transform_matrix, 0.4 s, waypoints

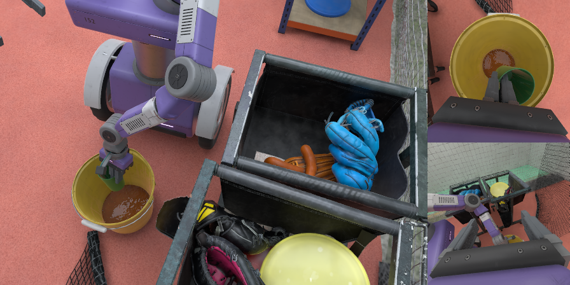R 396 -86 886, 27 86 -42, 96 -29 3, 94. L 451 13 311, 30 -7 -95, -24 -97 -1, 9. Camera 796 402 1361, -47 -10 -88, -27 96 4
right matrix: 0.098 0.958 0.270 0.396 0.413 -0.286 0.865 -0.086 0.905 0.027 -0.424 0.886; gripper: 0.094
left matrix: 0.922 -0.241 0.302 0.451 -0.232 -0.970 -0.066 0.013 0.309 -0.009 -0.951 0.311; gripper: 0.009

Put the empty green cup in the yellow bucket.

left matrix: 0.959 -0.113 0.259 0.443 -0.084 -0.989 -0.119 0.013 0.270 0.092 -0.958 0.237; gripper: 0.007
